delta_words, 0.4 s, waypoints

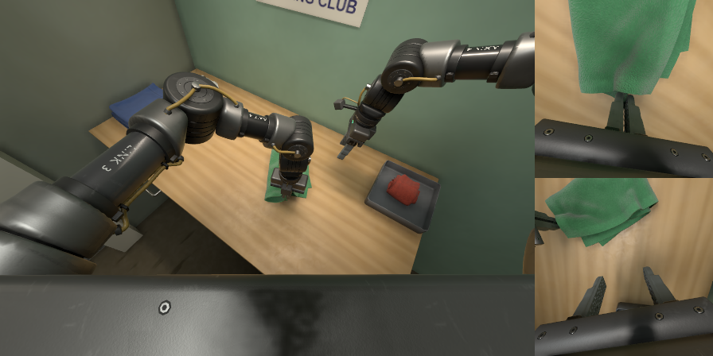R 256 501 440, -17 99 0, 34 6 94, 60. L 69 623 328, -1 100 0, 96 0 -29, 4. Base. Head 0 57. Camera 1533, 0 84 54, 100 0 0

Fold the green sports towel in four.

R right 0 L left 15 up 41 away 13 cw 4 close 3 B500500500
